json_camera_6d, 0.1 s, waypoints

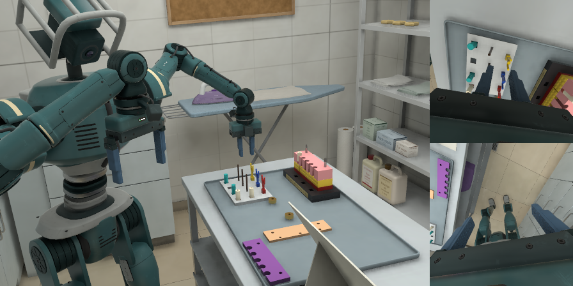R -155 50 924, 6 94 33, -62 30 -73, 110. L 117 35 1656, 7 94 35, 97 -15 21, 31. Base. Camera 1573, -6 -94 -33
{"right": {"position": [-0.155, 0.050, 0.924], "rotation": [0.784, 0.160, -0.600, -0.618, 0.298, -0.727], "gripper": 0.110}, "left": {"position": [0.117, 0.035, 1.656], "rotation": [-0.246, -0.321, 0.914, 0.967, -0.147, 0.209], "gripper": 0.031}, "base": [0.000, 0.000, 0.000]}

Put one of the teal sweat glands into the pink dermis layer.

{"right": {"position": [-0.155, 0.051, 0.924], "rotation": [0.783, 0.159, -0.601, -0.618, 0.298, -0.727], "gripper": 0.110}, "left": {"position": [0.050, 0.058, 1.662], "rotation": [-0.238, -0.317, 0.918, 0.969, -0.136, 0.204], "gripper": 0.031}, "base": [0.000, 0.000, 0.000]}
